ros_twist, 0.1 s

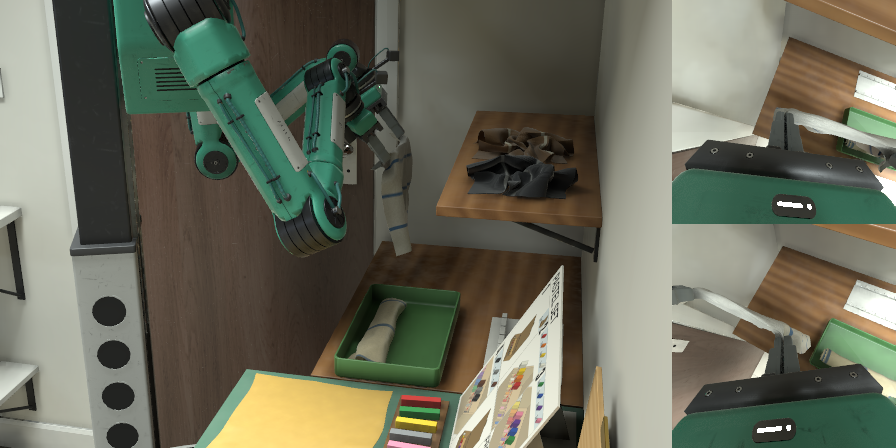R 447 33 1100, 57 15 -81, 25 -97 0, 2. L 515 210 1104, 58 -12 -80, -20 -98 1, 2. Base. Camera 113 -1744 1629, 12 93 -35, 99 -13 -1

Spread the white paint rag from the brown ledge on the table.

right_twist: {linear: {x: 0.000, y: 0.000, z: 0.000}, angular: {x: 0.00, y: 0.00, z: 0.00}}
right_gripper: {position: 0.000}
left_twist: {linear: {x: 0.000, y: 0.000, z: 0.000}, angular: {x: 0.00, y: 0.00, z: 0.00}}
left_gripper: {position: 0.000}
cmd_vel: {linear: {x: 0.000, y: 0.000}, angular: {z: 0.00}}
